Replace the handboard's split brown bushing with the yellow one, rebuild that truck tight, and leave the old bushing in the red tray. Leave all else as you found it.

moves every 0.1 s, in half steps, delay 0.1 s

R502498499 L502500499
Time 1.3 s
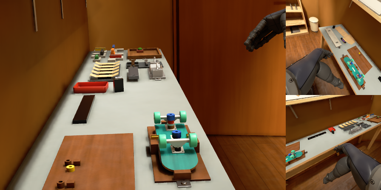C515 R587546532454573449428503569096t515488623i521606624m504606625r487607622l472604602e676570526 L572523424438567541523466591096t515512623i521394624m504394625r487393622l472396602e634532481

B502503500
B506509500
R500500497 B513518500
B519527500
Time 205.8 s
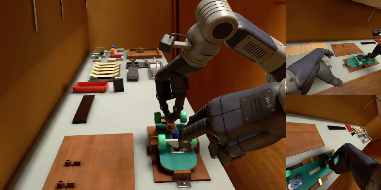C515 R515573464499600500442500582004t515534624i516561625m507545563r490542556l478541551e587559482 L529558383497571571600500504092t515507624i524400625m507400626r490460566l478461559e620568347

R500496500500526500500e499512432
R503498500500526500500e507516417
R503498500500526500500e506508421 Le499500496
R503498500500528500500e502500426
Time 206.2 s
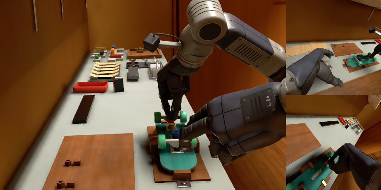C515 R515572464500600500461500592004t515534624i516561625m507545563r490542556l478541551e586561470 L529558383497571571600500504092t515507624i524400625m507400626r490460566l478461559e620568347

R501498502500530500500e500494426
R501498502500538500500e493486416
R503498500501546502500e488476413
R503498500501550502500e483466417
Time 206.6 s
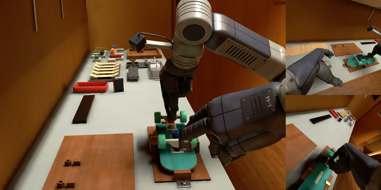C515 R515572464500600500485500599004t516534624i516561625m507545563r490542556l478541551e585560452 L529558383497571571600500504092t515507624i524400625m507400626r490460566l478461559e620568346

R503498500500552500500e477458422
R503498503500566500500e465438417
R503498503500582500500e449412414
R503498500500566500500t500507498i501494498e455418439
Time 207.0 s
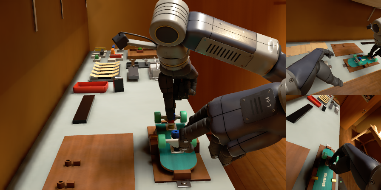C515 R515572464500600500528500596004t516533624i516561625m507545563r490542556l478541551e580550434 L529558383497571571600500504092t515507624i524400625m507400626r490460566l478461559e620568346

R504498499500530500500t500501500i500501500e477454470
R504496502500508500500t500499500i500502500
Rt500497500i500503500
R503498503500474500500t500497500i500503500e517504486
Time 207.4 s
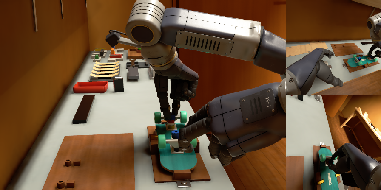C515 R515572464500600500556500583007t516532624i516563625m507545563r490542556l478541551e575539425 L529558383497571571600500504092t515507624i524400625m507400626r490460566l478461559e620568346

R503498503500430500500
R503498500500402500500t500497500i500501500m500499502r500499502l500499502e577558494
R501496502500394500500m500499505r500499504l500499504
R503496503500392500500t499498500i499501500m500500506l500499503
